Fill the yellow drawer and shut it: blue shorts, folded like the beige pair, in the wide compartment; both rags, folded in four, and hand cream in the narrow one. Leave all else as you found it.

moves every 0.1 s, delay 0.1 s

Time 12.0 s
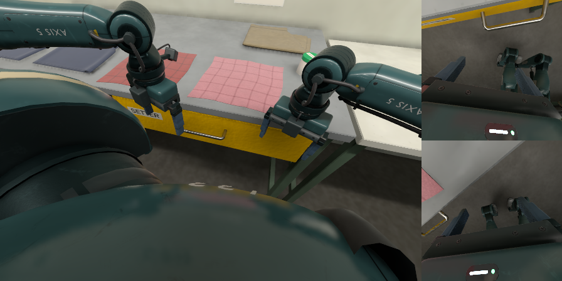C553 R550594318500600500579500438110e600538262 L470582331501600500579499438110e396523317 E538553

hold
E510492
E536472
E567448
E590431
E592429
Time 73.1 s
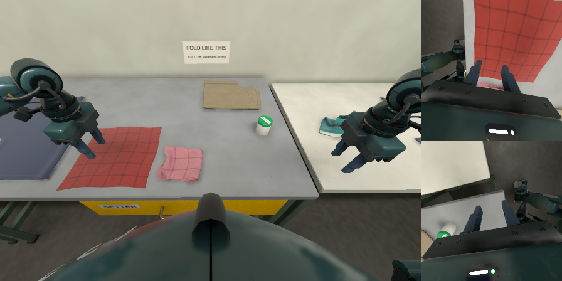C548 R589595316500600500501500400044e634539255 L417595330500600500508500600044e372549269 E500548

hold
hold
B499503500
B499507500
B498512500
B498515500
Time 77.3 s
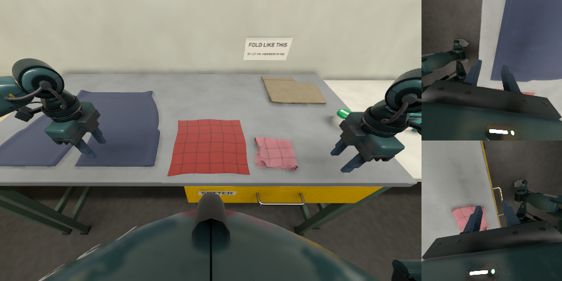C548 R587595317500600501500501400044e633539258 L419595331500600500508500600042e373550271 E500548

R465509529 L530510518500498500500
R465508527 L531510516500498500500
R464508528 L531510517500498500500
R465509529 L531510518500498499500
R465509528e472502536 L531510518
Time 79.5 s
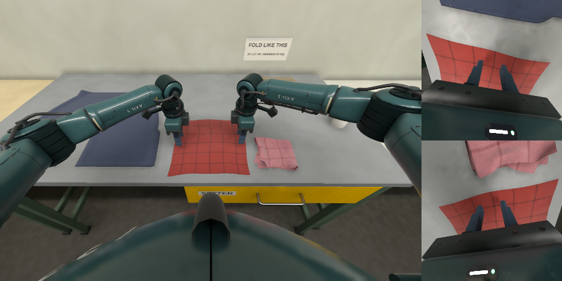C548 R529619360500600500500500400038e584550311 L472617359499600500501500600038e416564307 E500548

hold
hold
R499505498 L500505501
R498510497 L500510502
R498512497 L501513502
R499511497 L501512502500499499500
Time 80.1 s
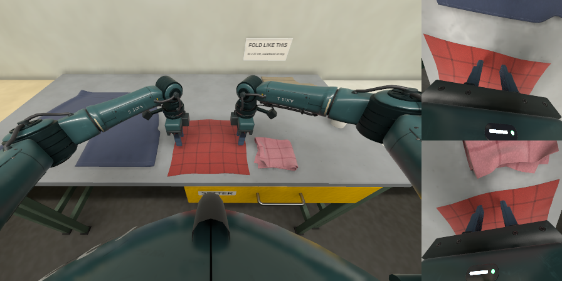C548 R529621359500600500500500400038e584551311 L471619360499600500501500600038e417565307 E500548

R499510497 L501510501
R499509499 L500508501500500500500
R500508501 L500507500
R501507500 L500507500
R501508500
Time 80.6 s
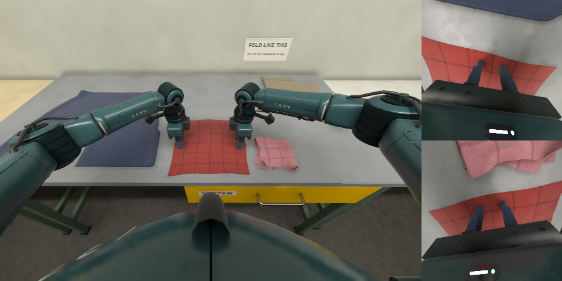C548 R528625359500600500500500400038e584553311 L472624361500600500500500600038e418567307 E500548

R501508500500500500490 L500507500499500500490
R501508500500500500490 L500507500499500500490
R501508500500500500490 L500507499500500500490
R501508501500500500490 L499507499500500500490
R501508501500500500490 L499507499499500500490
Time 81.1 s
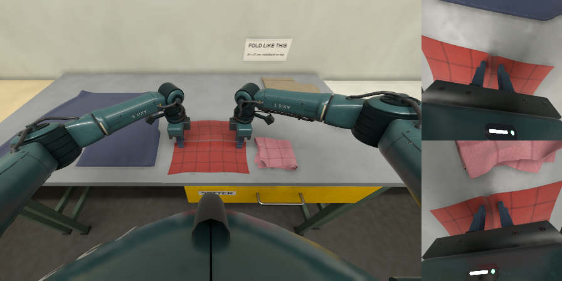C548 R528625359500600500500500400027e584553311 L472624361500600501500499600026e418567308 E500548

R501508500500500500491 L499507500499500500491
R501508500500500500491 L499507501499500500492
R502508500500500500495 L499507500499500500495
hold
hold
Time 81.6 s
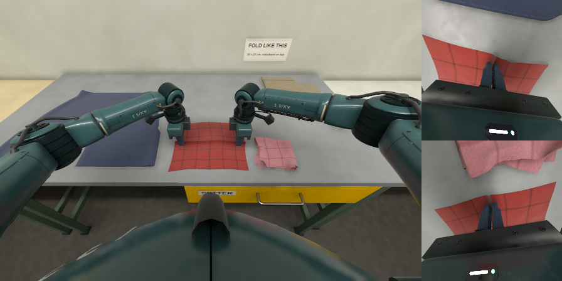C548 R528625359500600500500500400003e584553311 L472624361500600500500500600002e418567308 E500548

hold
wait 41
R501503501 L499502500
R501498501 L499497501
R501493501 L499492501
R501487500 L500487501
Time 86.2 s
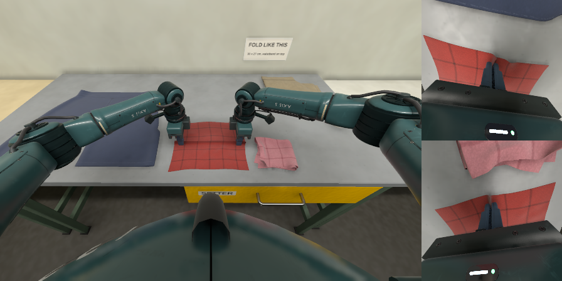C548 R528624359500600500500500400003e584553310 L472623360500600500500500600002e418566307 E500548

R501481502 L500481502
R500477503 L499477503
R500475504 L499475504
R500475504 L499475504
R501475504 L500476505
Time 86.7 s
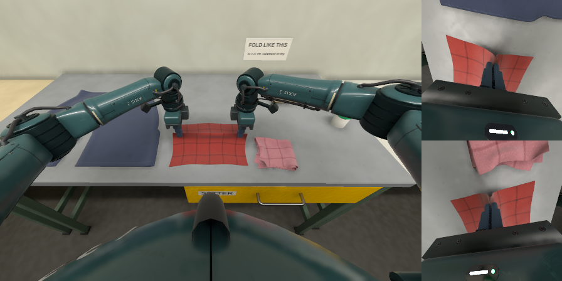C548 R529613360500600500500500400003e585548311 L472611362500600500500500600002e417562309 E500548

R500476504 L500476505
R500476506 L500476506
R500477507 L500477507
R500477508 L500478508
R500478507 L499478508
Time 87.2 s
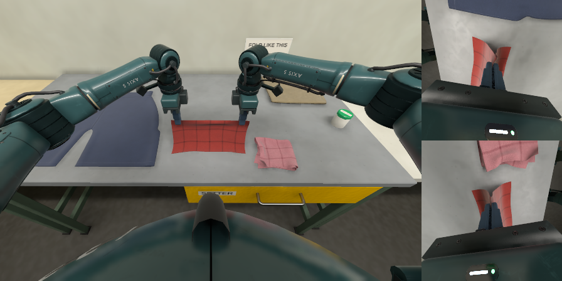C548 R529600363500600500500500400003e584542312 L472598365500600500500500600002e419555311 E500548

R500477508 L500477508
R500479507 L500479508
R501487505 L500487505
hold
hold
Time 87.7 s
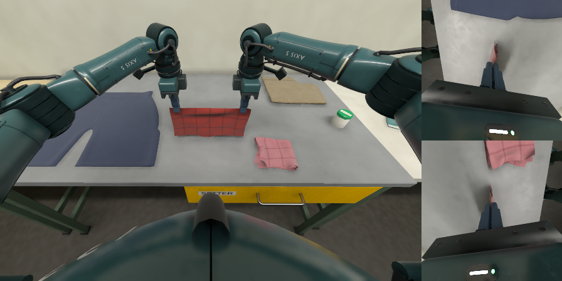C548 R529591366500600500500500400003e581537313 L472589368500600500500500600002e422549313 E500548

hold
hold
hold
hold
hold
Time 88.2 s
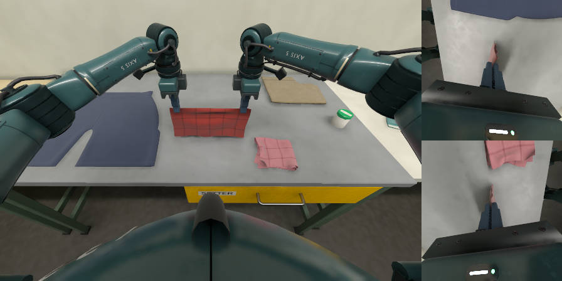C548 R529591366500600500500500400003e581537313 L472589368500600500500500600002e422549313 E500548

hold
hold
hold
hold
hold
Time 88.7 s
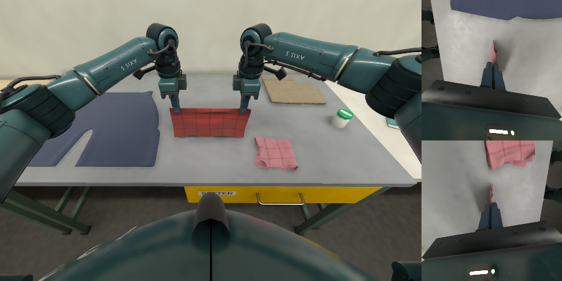C548 R529591366500600500500500400003e581537313 L472589368500600500500500600002e422549313 E500548

hold
hold
hold
R500506493503500500500 L499506493503500500500
R500512485506500499500 L499511485506500500500
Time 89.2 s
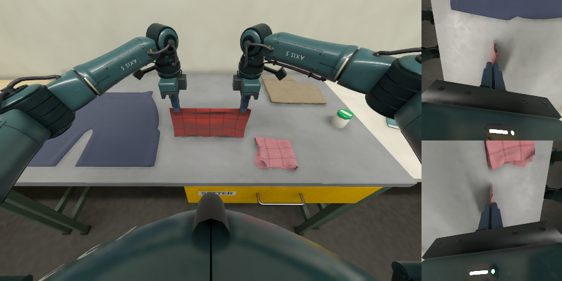C548 R529591366500600501500501400003e582537312 L472589368500600500500500600002e422549313 E500548

R501514480508500499500 L499512480508500500500
R501512480509500500500e522501491 L500511479509500500500
R500511481509500500500e520500491 L500511480510500500500
R500509481509500500500e517501492 L500510481509500500500
R500509481509500500500e516503492 L500508481509500500500
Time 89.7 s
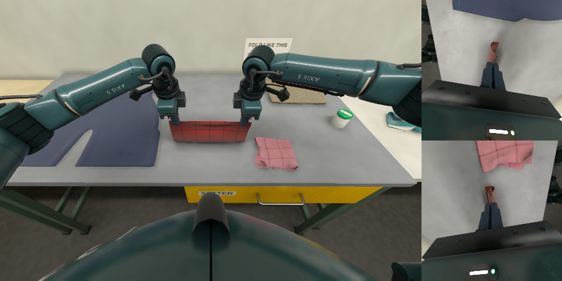C548 R529598355500598518500518402003e594539308 L472596357500598518500482598002e409556306 E500548

R500510481509500500500e513501493 L500509480509500500500
R500512481509500500500e511503494 L500511480509500500500
R500512481509500500500 L500513480509500500500
R500514480509500500500 L500514480509500500500
R500515480509500500500 L500514480509500500500
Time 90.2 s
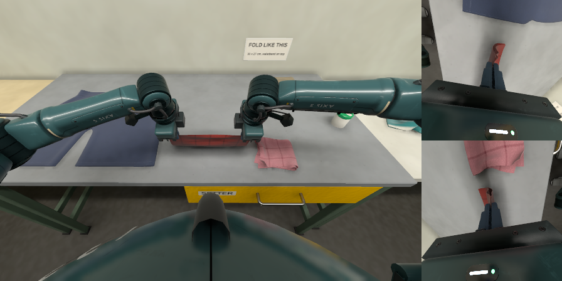C548 R529603346500594533500533406003e599540305 L472602347500594533500467594002e402559302 E500548

R500516481509500500500 L500515481509500500500
R500516483509500500500 L500515482509500500500
R500517483509500499500 L500516482509500500500
R500517484509500499500 L500516483509500500500
R500515485509500500500 L500515485508499500500
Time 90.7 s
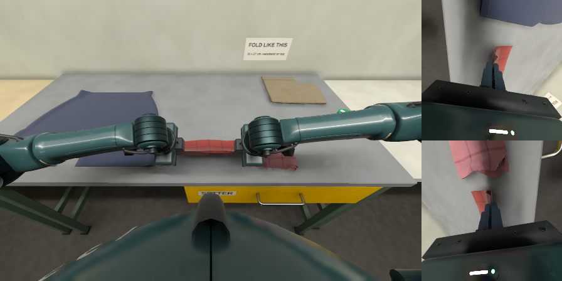C548 R529612336500587549500549413003e601546303 L472610338500587549501451587002e397565296 E500548

R500513488508500500500 L500512488508499500500
R500512489508500500500 L500512488508500500500
R500511489508500500500 L500511489508500500500
R500509490508500500500 L500509491507500500500
R500507492507500500500 L501507492506500500500e500504498
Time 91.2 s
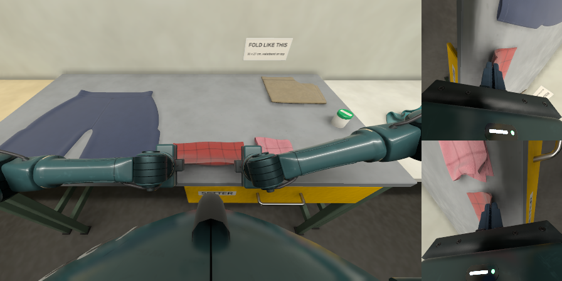C548 R529618330500579561500561421003e601553302 L472617331500579562500438579002e396571292 E500548

R500506494506500500500e494504503 L506506491506501499500e506485513
R500506494506500500500e491498506 L507505491505501499500e513459531
R500504495505500500500e491496506 L499505494504500500500e514452531
R500502497 L494503498502499501500e508470517
hold
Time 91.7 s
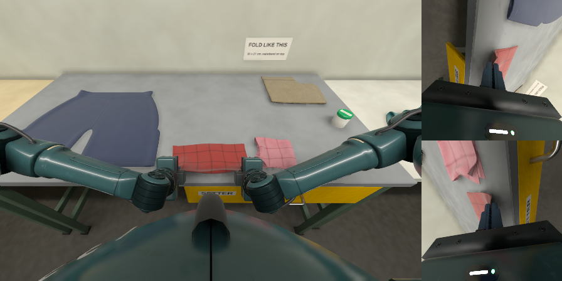C548 R528621326500572569499569428003e597555304 L472619328501572570501430572002e400560300 E500548

hold
hold
hold
R500499500500500500519 L499499500500500500520
R500498500 L499498500
R500498500 L500498500
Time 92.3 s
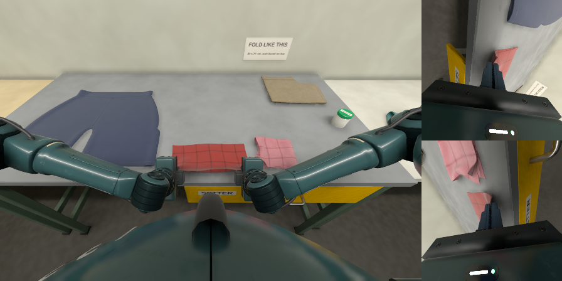C548 R529621326500572569499569428004e597555304 L472619328500572569500431572005e400557301 E500548

R500499499
R500498495 L500498495
R500497491 L500496491
R500496489 L500496488
R501495488499500500519 L499495489499500500518
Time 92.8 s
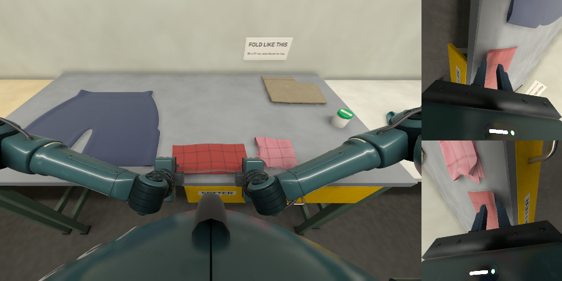C548 R529619324500572569499569428022e597555304 L471617326500572569500431572022e400557301 E500548

R504490491493500500500 L494490491493500500500
R507484493487500499500 L487484494487500501500
R509481494484500500500 L485481495485500501500e478470490
R511481495483499500510 L483481495484500500510
R517481499484497499500 L478482498484500500500
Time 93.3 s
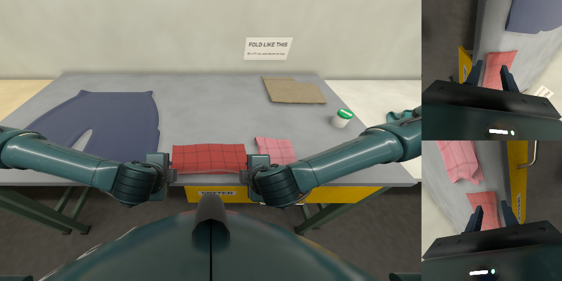C548 R531613320500582557500557418041e602548302 L467611322500582557501443582040e394549298 E500548

R523482502484495498500 L472482501484500500500
R527482504484493497500 L469482502484500500500
R527482505484492497500e523477476 L469483502485500501500
R527482504484493497500 L469484503485500501500
R525484504485494497500 L471485503485500500500
